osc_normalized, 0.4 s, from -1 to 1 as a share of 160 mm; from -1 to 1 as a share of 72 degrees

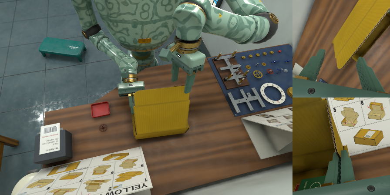R 457 -80 113, 98 2 -18, 2 -100 1, 2. L 449 82 295, 37 0 -93, -87 -36 -34, 59. Base. Camera 709 -75 757, -43 7 -90, 12 99 2

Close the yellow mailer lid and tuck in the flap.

[0.000, 0.000, 0.000, 0.000, 0.000, 0.000, 1.00, 0.235, -0.233, -0.142, 0.093, 0.034, -0.205, -0.28, 0.000, 0.000, 0.000]
